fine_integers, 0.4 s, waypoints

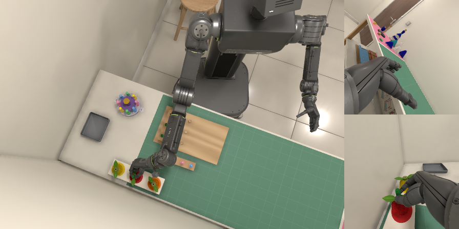R 664 -482 89, 66 -34 -66, -43 -90 3, 1, tips 13 30 105, 13 50 105, 5 37 55, -8 35 49, -18 34 44. L 382 333 77, 77 -64 10, -64 -76 8, 81, tips 13 10 103, 18 -89 104, 3 -89 105, -11 -90 102, -24 -88 86. Base. Camera 647 -285 1384, -21 -2 -98, -4 100 -2
66399,-48213,8950,26257,-5763,11673,100,1284,3006,10455,1312,5018,10510,538,3714,5494,-813,3451,4870,-1806,3443,4398,38185,33346,7709,17106,-5447,18475,8060,1263,1030,10332,1775,-8900,10427,333,-8949,10526,-1057,-9013,10209,-2364,-8787,8574,0,0,0

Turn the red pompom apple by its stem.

66405,-48257,8870,27123,-3765,12076,0,1292,3699,10260,1411,4330,10304,533,3707,5475,-814,3503,4821,-1792,3492,4346,38175,33345,7713,17100,-5446,18480,8060,1263,1028,10332,1775,-8898,10428,333,-8947,10526,-1057,-9014,10208,-2364,-8787,8575,0,2,1
